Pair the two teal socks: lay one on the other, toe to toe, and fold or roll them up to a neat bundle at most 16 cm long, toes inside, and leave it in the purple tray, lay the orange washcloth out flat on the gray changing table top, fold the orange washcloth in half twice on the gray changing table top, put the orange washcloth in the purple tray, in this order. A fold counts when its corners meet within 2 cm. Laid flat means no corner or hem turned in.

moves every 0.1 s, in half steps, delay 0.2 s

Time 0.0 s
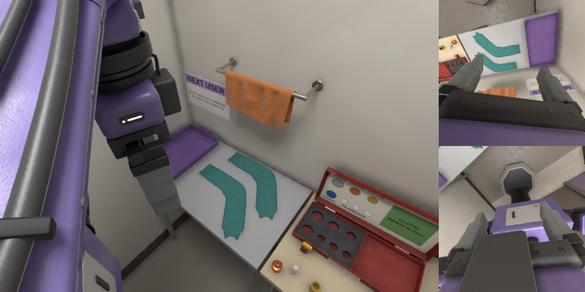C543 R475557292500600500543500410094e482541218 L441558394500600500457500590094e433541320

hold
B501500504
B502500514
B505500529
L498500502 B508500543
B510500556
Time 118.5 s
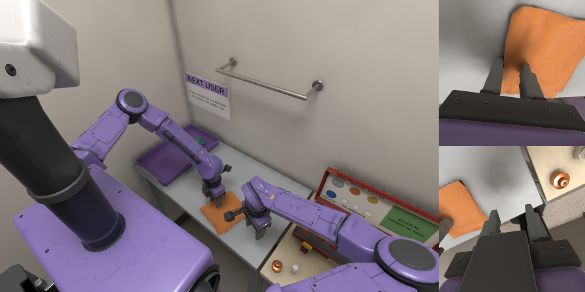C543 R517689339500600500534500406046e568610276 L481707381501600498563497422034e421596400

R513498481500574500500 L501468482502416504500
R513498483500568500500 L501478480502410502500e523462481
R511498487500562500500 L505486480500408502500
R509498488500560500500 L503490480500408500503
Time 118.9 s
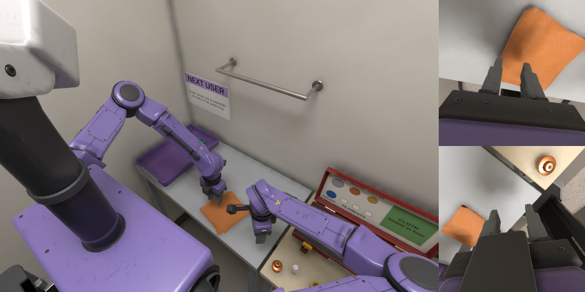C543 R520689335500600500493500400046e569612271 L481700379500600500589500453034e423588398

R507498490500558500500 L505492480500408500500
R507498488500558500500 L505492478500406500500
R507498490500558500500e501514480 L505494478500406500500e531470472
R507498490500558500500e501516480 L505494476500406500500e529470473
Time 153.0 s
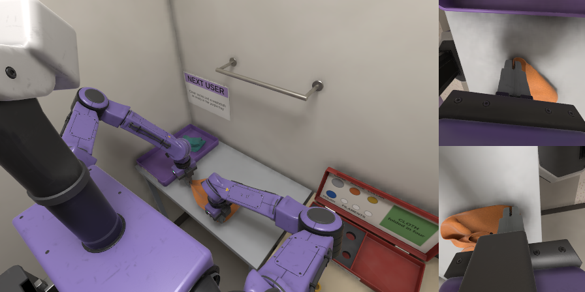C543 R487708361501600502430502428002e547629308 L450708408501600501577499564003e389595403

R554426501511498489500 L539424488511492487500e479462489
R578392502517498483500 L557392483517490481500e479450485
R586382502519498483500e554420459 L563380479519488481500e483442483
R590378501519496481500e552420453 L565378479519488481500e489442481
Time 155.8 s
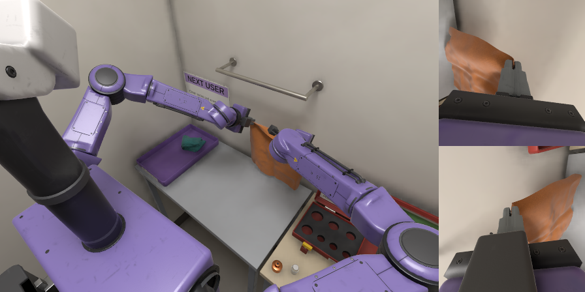C543 R567641390554559560461581456002e567598280 L522641431554559560540419543003e415576395

hold
hold
hold
hold
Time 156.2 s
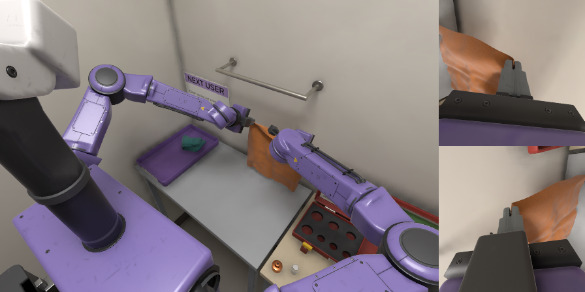C543 R566641390554559560461581456002e567598280 L522641431554559560539419543003e415576395

hold
hold
hold
hold
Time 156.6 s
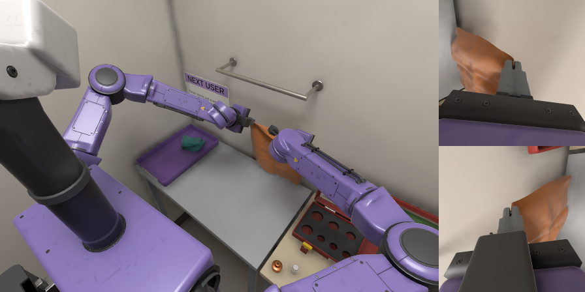C543 R567641390554559560461581456002e567598280 L522641431554559560540419543003e415576395

hold
hold
hold
hold
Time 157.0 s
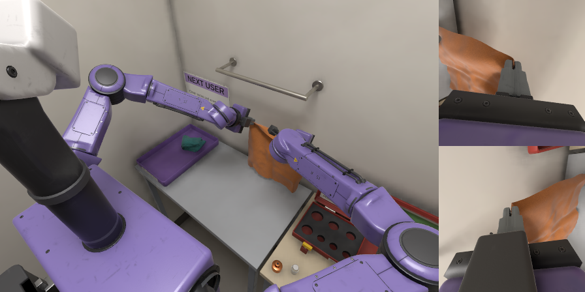C543 R567641390554559560461581456002e567598280 L522641431554559560540419543003e415576395

hold
hold
hold
hold
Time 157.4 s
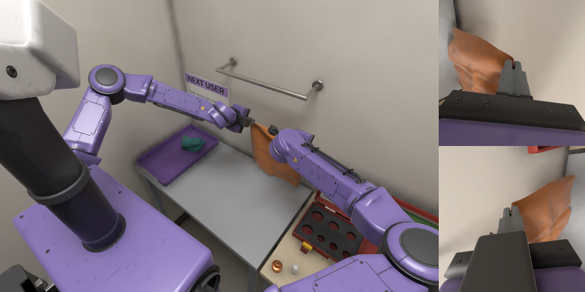C543 R567641390554559560461581456002e567598280 L522641431554559560540419543003e415576395

hold
hold
hold
hold
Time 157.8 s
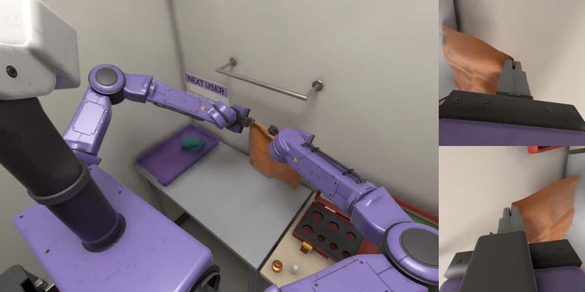C543 R567641390554559560461581456002e567598280 L522641431554559560540419543003e415576395

hold
hold
hold
hold
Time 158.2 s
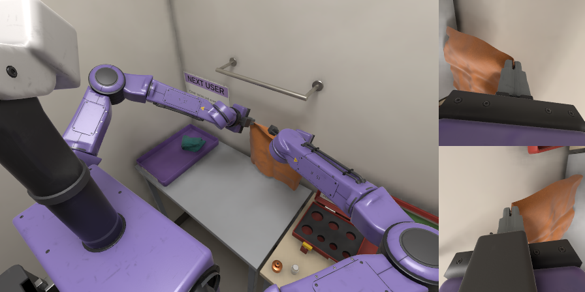C543 R567641390554559560461581456002e567598280 L522641431554559560540419543003e415576395

hold
hold
hold
hold
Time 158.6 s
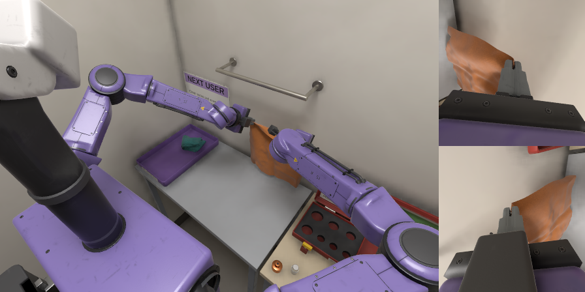C543 R567641390554559560461581456002e567598280 L522641431554559560540419543003e415576395

hold
hold
hold
hold
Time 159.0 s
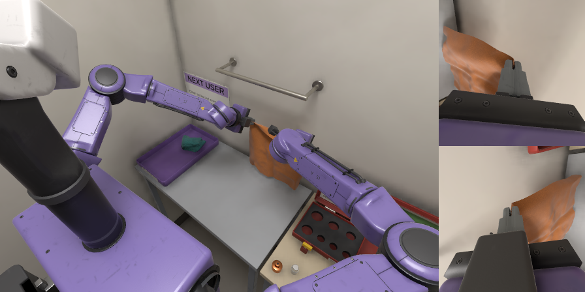C543 R567641390554559560461581456002e567598280 L522641431554559560540419543003e415576395

hold
hold
hold
hold
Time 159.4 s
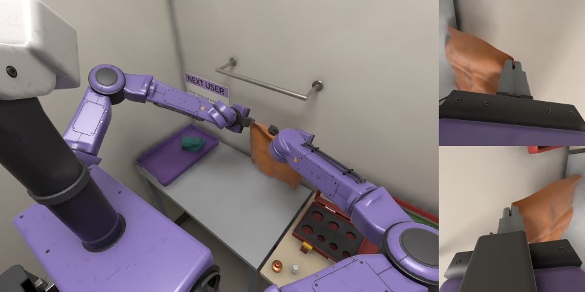C543 R567641390554559560461581456002e567598280 L522641431554559560540419543003e415576395

hold
hold
hold
hold
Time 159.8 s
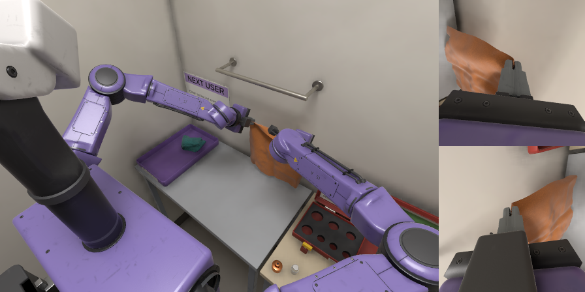C543 R567641390554559560461581456002e567598280 L522641431554559560540419543003e415576395

hold
hold
hold
hold
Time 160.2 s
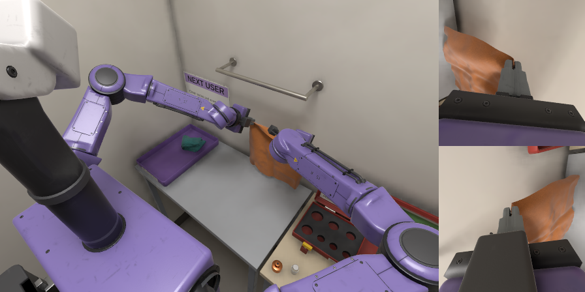C543 R567641390554559560461581456002e567598280 L522641431554559560540419543003e415576395

hold
hold
hold
hold
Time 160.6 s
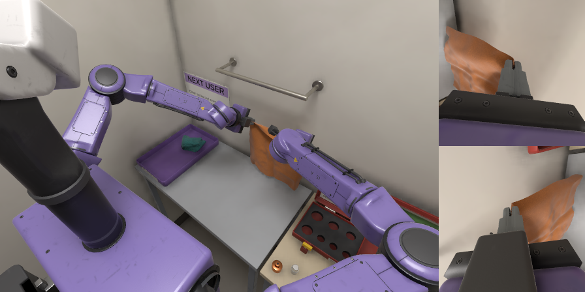C543 R567641390554559560461581456002e567598280 L522641431554559560540419543003e415576395

hold
hold
hold
hold
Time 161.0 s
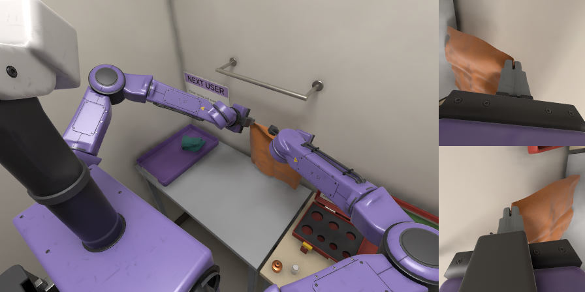C543 R567641390554559560461581456002e567598280 L522641431554559560540419543003e415576395

hold
hold
hold
R485524481496500504500 L483524483496498504500
R470546463490500508500 L466548466490498508500
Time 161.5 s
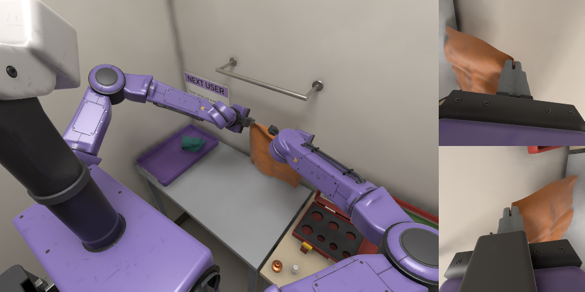C543 R567641390554559560461581456002e567598280 L522641431554559560540419543003e415576395

R457568446487500511500 L451570450487498513500
R451576438485500513500 L445576443485500515500e484510509
R445582435483500515500 L441582439483500517500
R440586431479500519500 L437588435479500519500
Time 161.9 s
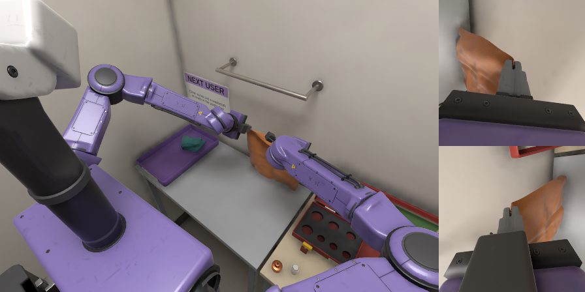C543 R561649384551565557457576452002e568600277 L516649425551565557543424548003e413576396

R434590427475500521500 L432592429475500521500
R432594421471500525500e505528488 L428594424471500525500
R428596418469500528500 L426596420469500528500e496512506
R426596418467500530500 L426596418469500530500e498516508
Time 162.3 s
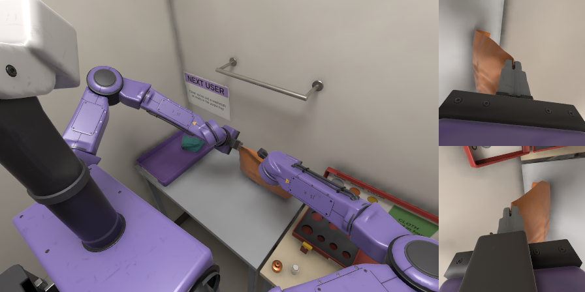C543 R550665371542578547448563442002e568602275 L504665413542578547552437558003e411577397

R426596418467500528500 L426596416469500530500e504522508
R426594418467500528500 L426594418467500530500e508524508
R428592420469500528500 L428592420467500528500e510526507
R428590420469500528500 L428592420469500528500e512530509
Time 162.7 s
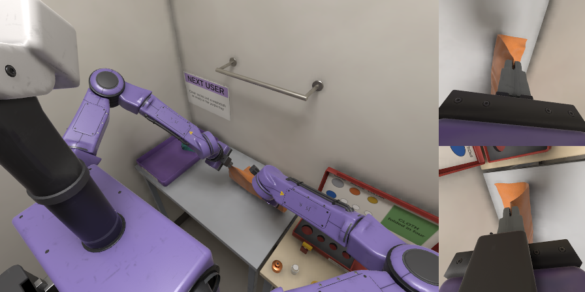C543 R539680359530590532440544433002e569608274 L493680400529590533560456567003e412580398

R430590421469500528500 L430588421469500528500e514534509
R430588421469500528500 L430588421471500527500e516538509
R434588425471500525500 L434586427471500527500e518544509
R441586433471500525500 L439586433471500525500
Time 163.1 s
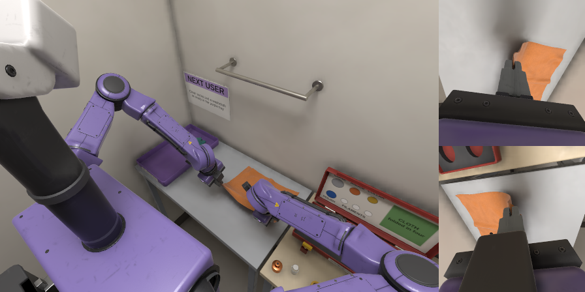C543 R528694346516597517435523427002e569614274 L482694387515597518565477572003e414585400

R453582446473500523500 L451582446473500523500
R466576462477500521500 L466576462477500521500
R477564475483500517500 L479564475483500515500
R485552483489500511512 L485552485489500511511
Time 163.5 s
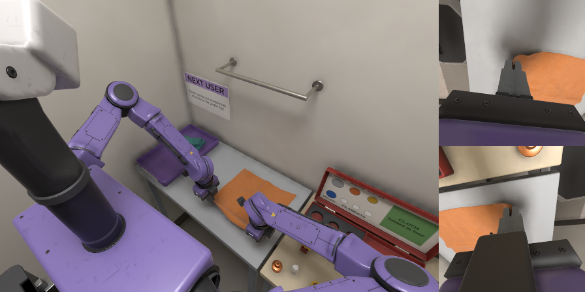C543 R521705339505600505434507426002e568620275 L475705380504600505567493574003e417593401

R487532487 L487532487
R487516487498500502514 L487516487498500502518
R485506485 L487506485e496506502
R485504485500500500514 L485502483500500500514
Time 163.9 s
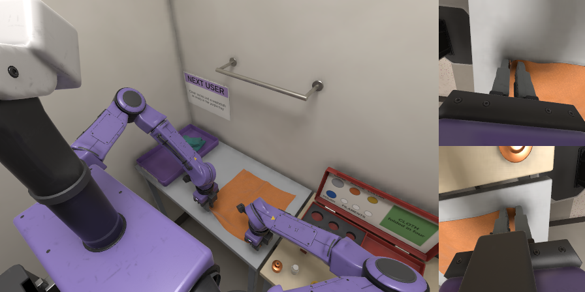C543 R518712336500600500433500425029e567624276 L473712377499600501567500574029e420597401

R485504483 L485502485
R487500485500500500503 L485500485498500500503
R487484485 L487482487
R491462488 L490462491
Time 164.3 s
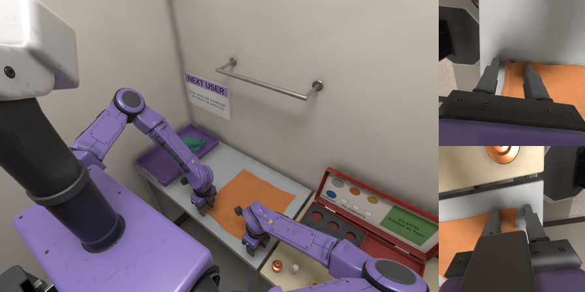C543 R516712333501600500433500425046e567624276 L470712375500600500567500574046e419597401

R502436502 L500436500500500500500
R511424511 L511426511e472452497
R511438513 L513440513
R508464510498500500497 L510464509500500500497
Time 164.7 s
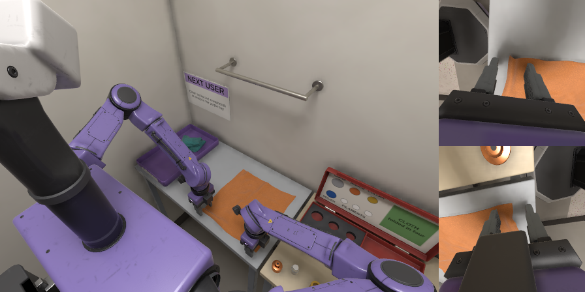C543 R516704333500600500433501425046e568620274 L470704374500600500567500574046e416591401

R504486504498500500497 L504486504500500500497
hold
hold
hold
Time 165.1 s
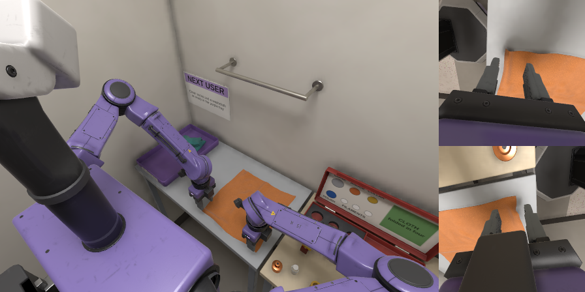C543 R517700334500600500433500425043e568617274 L471700375500600500567500574043e414589401

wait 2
R528500547 L540500534500498502500
R559498591500498500497 L578498568500498502497e532524498
R585498630 L613498596498496502500e550538495
R594498645500496502500 L626498608e558548493
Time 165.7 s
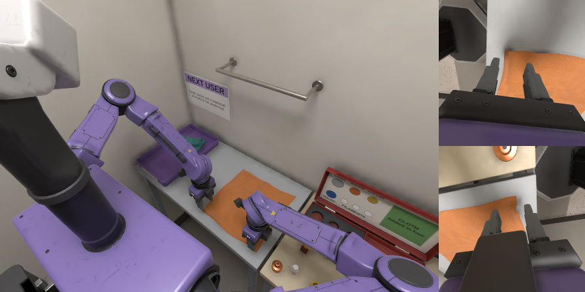C543 R519700337501600500433500425043e568617277 L473700377500600501567500575043e416590400

R594498647 L630498610498496500500e567552487
R592496646500496502500 L628496606e573556480
R591496642 L625498604500496498500e585566472
R589496638500496500500 L621498602
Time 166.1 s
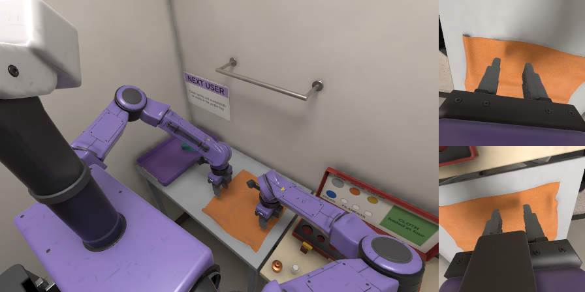C543 R535700361499600498435498424040e564617288 L495699396498600499565502576040e426598399

R583498626 L611500594500496498500
R574500612 L600500583
R561500595502498500500 L584500570
R541498564 L556498545
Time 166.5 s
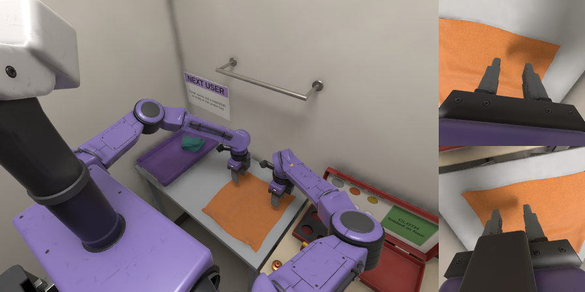C543 R546699380499600497436497423040e554618303 L511699410498600498564503577040e440609392

R522498535 L529500525502498500500
hold
hold
L502500500
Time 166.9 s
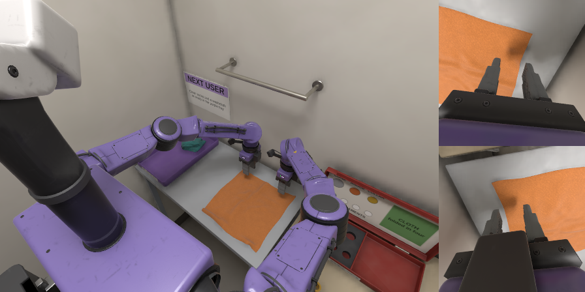C543 R553699390498600498437497423040e547620311 L520699417498600498563503577040e449616385

hold
L502498500
R500498500
R500498500e506510496 Le492506508
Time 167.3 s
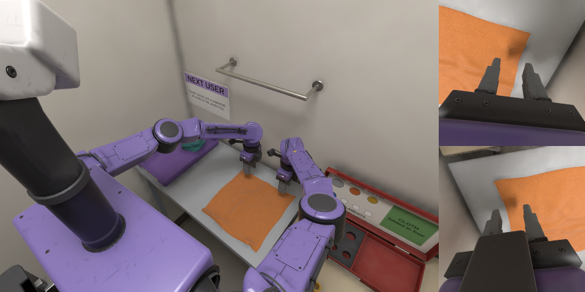C543 R553699390499600498437498423040e547620311 L520699417498600499563502578040e449617384

Re508516496 Le491510512
Re512522493 Le487514515
Re510520493 Le489514513
R500500500e508518496 Le491514510
